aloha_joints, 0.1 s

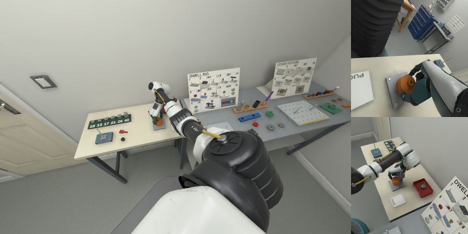R joints 44 25 48 53 -108 -107, 490 -363 52, 0 0 -100, -14 99 0, 30, tips 17 16 124, 17 77 125, 7 45 62, -10 43 56, -22 42 51. Torso joints 444. Base. Head -47 49. Camera 46 -62 694, 44 -48 -76, -74 -68 0
[0.764, 0.428, 0.844, 0.917, -1.885, -1.869, 0.32, 0.017, 0.016, 0.124, 0.017, 0.077, 0.125, 0.007, 0.045, 0.062, -0.010, 0.043, 0.056, -0.022, 0.042, 0.051, 0.444, 0.000, 0.000, 0.000, -0.827, 0.853]

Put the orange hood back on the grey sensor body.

[0.771, 0.423, 0.816, 0.904, -1.869, -1.888, 0.16, 0.019, 0.047, 0.116, 0.019, 0.045, 0.116, 0.007, 0.045, 0.062, -0.010, 0.043, 0.056, -0.022, 0.042, 0.051, 0.444, 0.000, 0.000, 0.000, -0.826, 0.853]
